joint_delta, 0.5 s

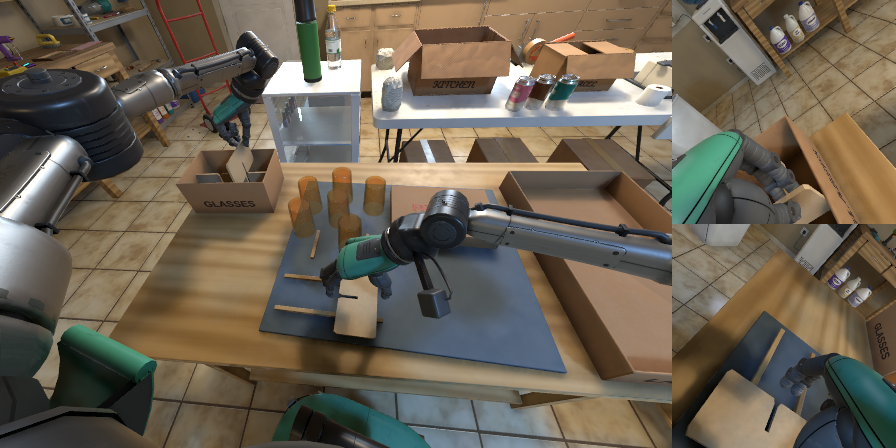R joints 88 29 -95 113 90 -49 -23, 345 81 50, 0 0 -100, -20 98 0, 84, tips 14 -3 124, 24 96 125, 7 97 125, -10 40 66, -22 39 59. L joints 104 42 -101 52 63 -101 114, 612 477 146, 2 2 -100, 29 -96 -1, 1, tips 15 -39 125, 24 -56 126, 6 -56 126, -10 -41 60, -21 -40 55. Torso joints 208. Base. Head 20 40. Camera 151 29 473, 60 26 -75, 34 -94 -6

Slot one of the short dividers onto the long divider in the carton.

R500500500500500500500499t500500500i500500500m500500499r500500500l500500500 L485499502498498511507499t500494498i499503499m500502499r500500500l500500500 B500500500
